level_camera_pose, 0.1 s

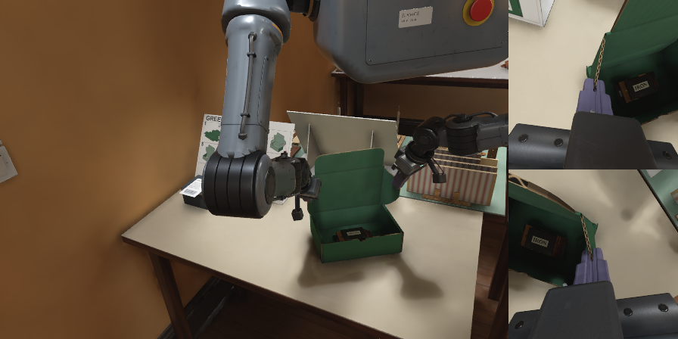R 357 601 934, -20 90 39, 83 -6 55, 2. L 90 602 908, 22 76 61, 92 5 -40, 2. Base. Camera 1565, -5 48 88, 99 11 0
R589650483480590539583494555002 L522650477522576561592505460002 B500500500

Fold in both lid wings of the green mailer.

R587651482484589542591496542000 L525651476514574565597504475000
